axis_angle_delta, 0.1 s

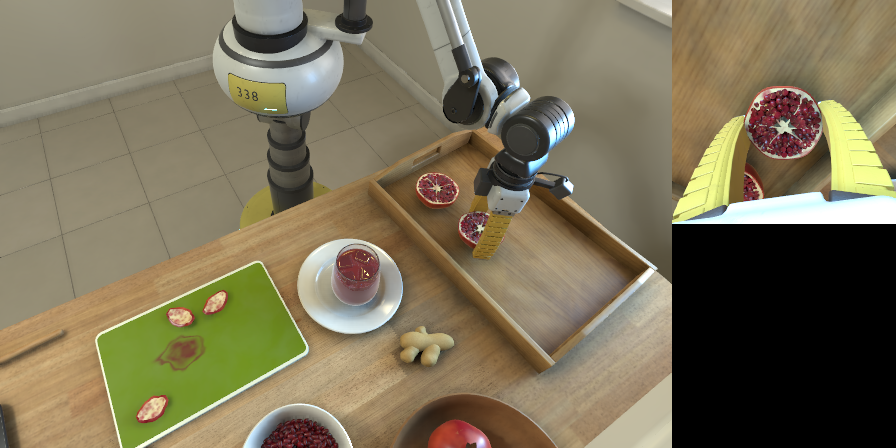R 396 549 32, 0 1 -100, 99 12 0, 78. Camera 885 376 648, -57 -13 -81, -26 97 3

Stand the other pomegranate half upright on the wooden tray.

position: 0.0 -0.1 -0.2; rotation: -0.78 0.63 0.04 0.4; gripper: 10.3
